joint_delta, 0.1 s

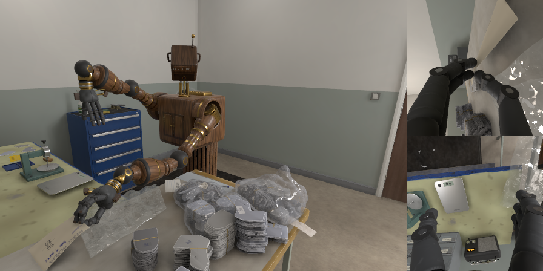R joints 111 -19 4 8 -115 -68, 683 3 316, -3 -1 -100, 2 100 -1, 126, tips 0 -75 145, 23 74 147, 0 74 147, -23 74 147. L joints 52 6 49 147 34 -143, 923 396 68, 88 39 -28, -25 -11 -96, 0, tips 0 7 145, 23 -6 146, 0 -10 147, -23 -61 147. Torso joints 679. Camera 1193 1117 547, -74 -61 -26, -64 77 1

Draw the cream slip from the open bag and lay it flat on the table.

R499500502500499500500 L519501464525515481500t500496498i500500500m500503499r500500500
